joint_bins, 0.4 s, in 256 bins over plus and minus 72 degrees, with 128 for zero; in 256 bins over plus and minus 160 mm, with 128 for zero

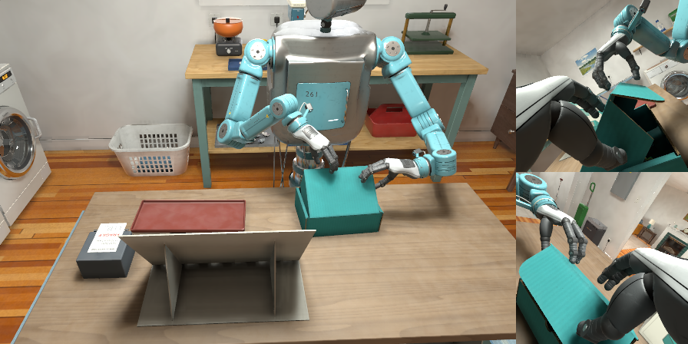R joints 36 21 -30 126 37 -82 27, 465 -46 963, 5 34 -94, 86 46 21, 62, tips 16 8 124, 22 85 125, 4 85 126. L joints 41 29 -29 79 114 -70 -64, 499 95 917, -10 -68 -73, -24 73 -64, 62, tips 15 -9 125, 21 -86 126, 4 -85 125. Torso joints 289. Base. Camera 1404 -299 1592, -82 4 -57, 5 100 0

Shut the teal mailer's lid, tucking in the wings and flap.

119 128 126 127 120 144 125 165 128 128 128 128 128 128 128 128 128 122 131 128 138 120 155 140 163 128 128 128 128 128 128 128 128 128 127 128 128 128
